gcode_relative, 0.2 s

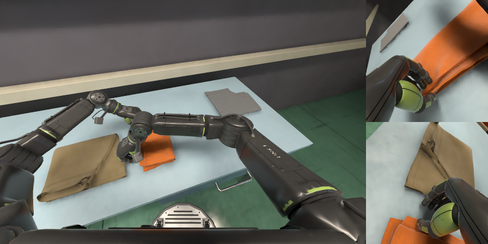R 329 211 871, 2 -10 -99, -14 98 -10, 25, tips 15 27 124, 21 66 125, 4 67 125, -13 67 122, -28 69 109. L 509 234 872, 2 -10 -99, -15 98 -10, 17, tips 15 -34 124, 21 -67 125, 4 -64 125, -12 -61 121, -28 -63 109. Base. Head 0 49. Camera 101 3 1376, 66 0 -75, 0 -100 0

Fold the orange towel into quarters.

T1 G91 G1 X0.0 Y2.2 Z9.9 A1.0 B0.1 C-0.5 S33.7
T1 M100 (thumb) -0.1 -6.9 0.0
T1 M100 (index) -0.1 6.5 0.0
T1 M100 (middle) 0.0 6.8 -0.1
T1 M100 (ring) 0.0 7.1 0.0
T1 M100 (little) -0.1 6.9 0.0
T2 G91 G1 X0.1 Y3.0 Z9.8 A0.4 B0.5 C0.0 S19.3
T2 M100 (thumb) -0.2 2.2 -0.1
T2 M100 (index) -0.1 -1.7 0.0
T2 M100 (middle) 0.0 -1.1 0.0
T2 M100 (ring) 0.0 -1.0 0.0
T2 M100 (little) -0.1 -2.1 0.0
